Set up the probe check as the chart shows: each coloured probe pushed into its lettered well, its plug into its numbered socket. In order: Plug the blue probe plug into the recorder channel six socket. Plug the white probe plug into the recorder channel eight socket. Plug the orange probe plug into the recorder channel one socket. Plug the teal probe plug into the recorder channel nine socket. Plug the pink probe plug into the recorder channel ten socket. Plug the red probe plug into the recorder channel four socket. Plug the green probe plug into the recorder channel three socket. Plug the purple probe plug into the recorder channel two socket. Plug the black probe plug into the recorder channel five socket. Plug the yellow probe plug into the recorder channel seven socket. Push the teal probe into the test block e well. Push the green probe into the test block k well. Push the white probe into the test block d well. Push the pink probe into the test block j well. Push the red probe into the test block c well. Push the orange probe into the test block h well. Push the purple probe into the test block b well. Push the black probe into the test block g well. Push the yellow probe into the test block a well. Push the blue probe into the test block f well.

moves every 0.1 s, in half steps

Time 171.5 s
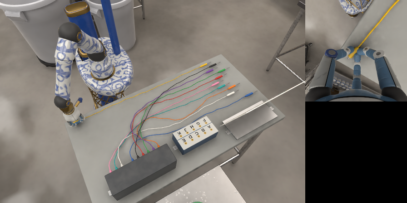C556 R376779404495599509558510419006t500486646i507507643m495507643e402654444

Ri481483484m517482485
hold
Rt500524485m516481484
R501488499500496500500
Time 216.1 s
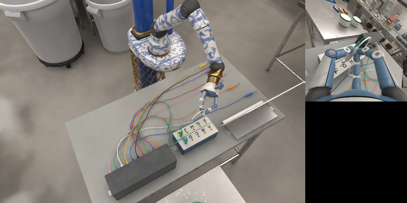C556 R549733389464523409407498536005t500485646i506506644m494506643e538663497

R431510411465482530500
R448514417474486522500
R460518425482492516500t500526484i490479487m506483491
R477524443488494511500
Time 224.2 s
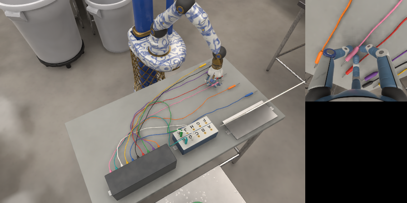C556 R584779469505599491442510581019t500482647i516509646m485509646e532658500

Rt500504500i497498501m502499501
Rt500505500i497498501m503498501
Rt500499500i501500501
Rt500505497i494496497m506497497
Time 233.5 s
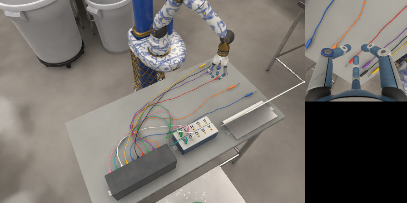C556 R586755469497598481438513577030t500477647i520512646m480511647e527650512

R552530583523512481500
R537532558517508487500
R525536539
R517534528
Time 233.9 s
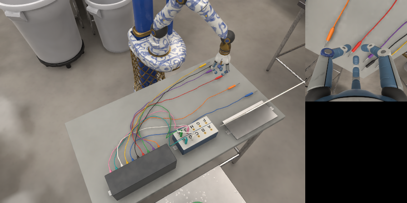C556 R594762481504599490442510581030t500477647i520512646m480511647e530652511

R509522513
hold
R500500500
hold
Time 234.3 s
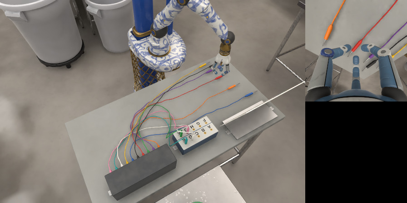C556 R594764482504599491442510581030t500477647i520512646m480511647e532653511

R499502501
R494520503
R490538504
R491548505
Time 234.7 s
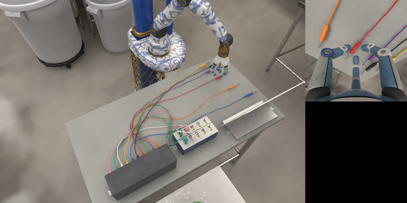C556 R593770483504599491442510581030t500477647i520512646m480511647e533654510

R491546505
R493540504
R497530503t500502500i498499501m502500500
R500520500t500504498i496498498m505498498
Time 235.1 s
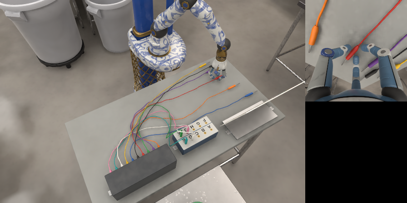C556 R592778483504599491442510581028t500478647i520511647m481511647e537656508

R501512499t500503500i498499500m503499500
R500508497t500505500i496497500m504497500
R501506499i497498501m503498501
Rt500505500m503498501
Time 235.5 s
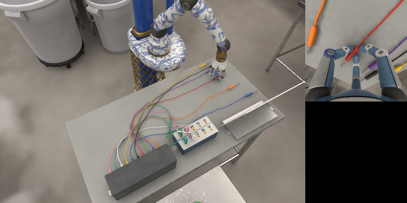C556 R592778483505599491442510581019t500483647i516509646m485509646e538657507

Rt500505500i496498501m503498501
Rt500501500m499500501
Rt500505497i494497497m505497497
Rt500514492i484491490m516490490
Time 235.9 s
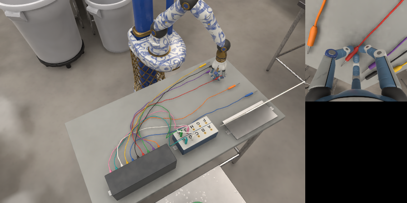C556 R593779483504599491442510581014t500485647i512508646m488508646e538657507

Rt500522487i476486482m525485481
R500504500t500523486i477485482m523484482
Rt500523486i483485486m517485486
Ri484484487
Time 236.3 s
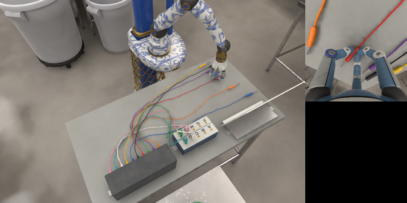C556 R593779483505599491443510581006t500486645i507508643m495507643e538657507

Rt500522487m516484486
Ri485483486m515483486
hold
R499490499499498501500
R499466496496498504500m514482486
R494442484490496510500i486482487
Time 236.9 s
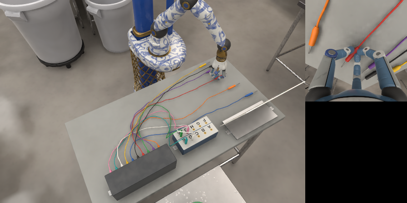C556 R592776482503599489442511581006t500486645i507507643m495507643e537656508

R487432466482492516500
R477430440475488523500
R468426418466486528500
R462424407462484533500i487482487m513482487
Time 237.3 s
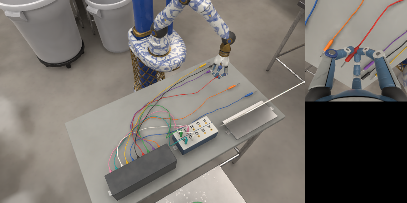C556 R587761471490596473434514574006t500486645i507507643m494507643e534653513

R461424402461484534500
R460426401462484535500
R457430398462482535500t500523486i488481487m512481487
R457438395459482535500
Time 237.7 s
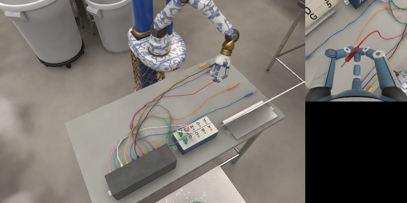C556 R579747452475583450424515563005t500486646i507507643m495507643e534652515

R455446392458482537500i489481488m511481488
R453456388459482535500
R451466385462484533500
R451478382463484531500
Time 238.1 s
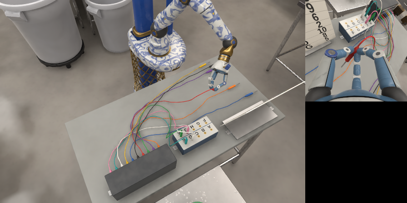C556 R568735426464556425413509548005t500486646i507506643m495506643e536654512

R448488379463484531500
R447496378463482531500i490481488m510481488
R448502379463482531500
R451506385466484528500i491481489m509480489
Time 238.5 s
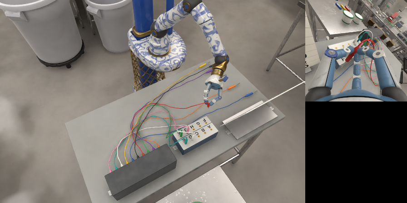C556 R557732400464527411407499537005t500486646i507506643m495506643e542662503

R454510395469484526500
R462512407475486520500
R471514418481490515500
R478520436485492511500t500525485i492481490m507480489
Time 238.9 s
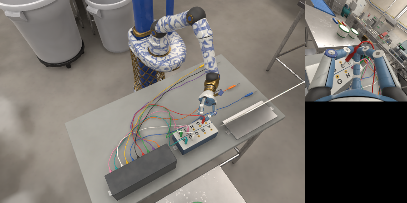C556 R550733382468507405405492531005t500485646i508506644m495506643e546673492

R483530456491494508500
R490528474
R496518490499498501500
R499508499
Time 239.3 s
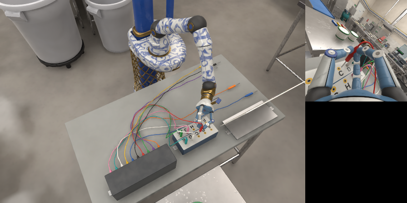C556 R547738374471500404405489529005t500485646i508505644m495505643e547680487

hold
hold
hold
R501510501499500496500
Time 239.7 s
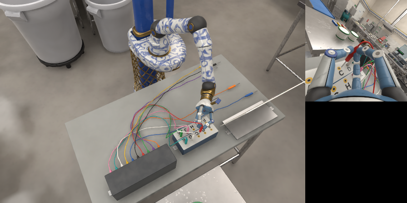C556 R547739374471500404405489529005t500485646i508505644m495505643e548680487

R499518501496500493500
R496522496497500494500
R492520491
R495516494
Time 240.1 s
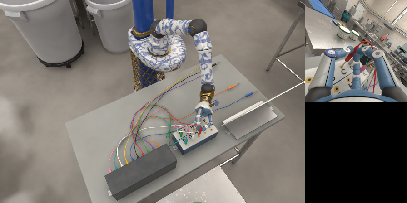C556 R546743373471500404405493529005t500485646i508505644m494505643e548683485

R499512499
R501506501t500526483m507482490
hold
hold
hold
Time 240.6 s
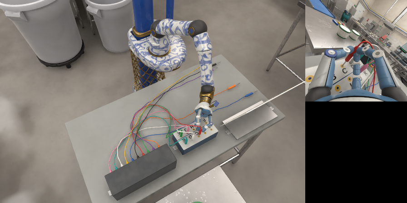C556 R546744373471500404405493529005t500485646i508505644m494505643e549684485

R500508500503500497500t500533477i488480487m511479487
R501516501509500497500t500535474i484478483m514478483
R499520501517500495500t500534475i484478482m515477482
R499520501526500492500t500532477
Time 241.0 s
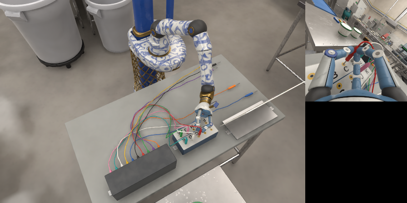C556 R546747373471506404404493529005t500485645i508505644m495505643e548683485

R499518501530500491500m514476482
R500516500529500493500
R500522500520500495500
R500530500i485477483m512476482
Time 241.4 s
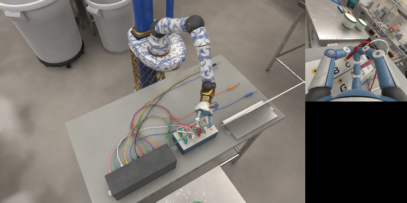C556 R546748373472522407404494528005t500485646i508505644m496506643e544678486

R500536500t500530481i472483474m525482474
R500528500t500523487i478487482m520486481
R499518501506500500500t500508497i492495495m507494495
R499510499t500499500i501499500m499499500
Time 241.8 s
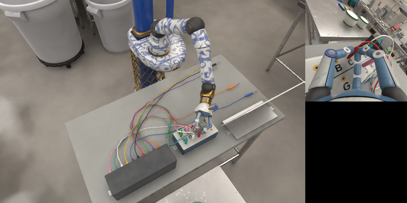C556 R546752373472523407404494527005t500486645i508507644m497507643e545680485

R497506497506500500500t500498500i501499500m498499500
R497500497t500498500i501500500m497500501
R497492497t500498499i501500499m497501500
R497490497t500495500i505502501m493503501
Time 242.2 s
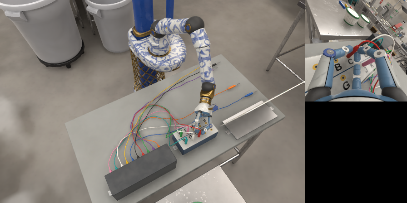C556 R546753373472526408404493527010t500482646i510507644m494507644e544679485

R499492499t500494500i508503502m490504502
R499496501t500494500i508503502m490504502
Rt500498501i505502502m492502502
R500498500t500502501m495501501
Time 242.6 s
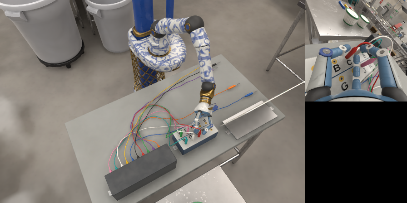C556 R546752373472526408404493527026t500476646i517510646m484510646e544678485

hold
Rt500502500
R501496504501500499500i501500500
R508480523503502497500
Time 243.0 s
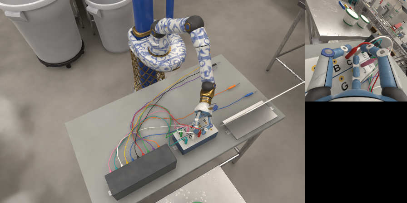C556 R546751373472526408404493527027t500478647i518511646m482511646e544678486

R517460544507504493500
R534456569516510485500
R551464587528516477500t500499500i501501500m499501500
R566480597535520470500
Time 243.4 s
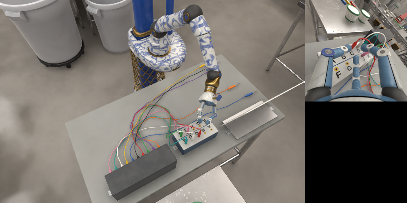C556 R553744387470539413405500533028t500478647i519511646m481511646e541667495

R573494599539524466500t500499500
R577504598542526463500
R577506598545526463500
R574508598545524463500
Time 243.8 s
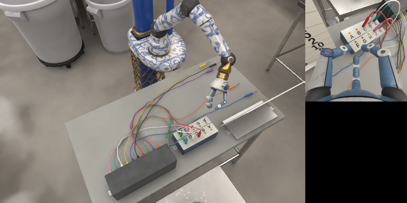C556 R566745405470565430412511547030t500477647i520511646m480512646e537661500

R576512596542524463500
R578518599539522466500
R581522602537520469500
R584528605535520470500
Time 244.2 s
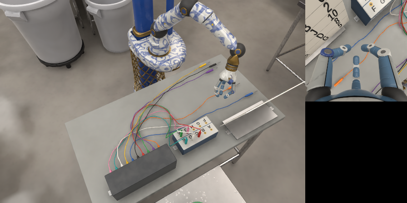C556 R583748426481588456424516564030t500477647i520511646m480512646e537661500

R585532604536520472500
R584534602536518472500
R578534596534516472500
R564534580526514476500
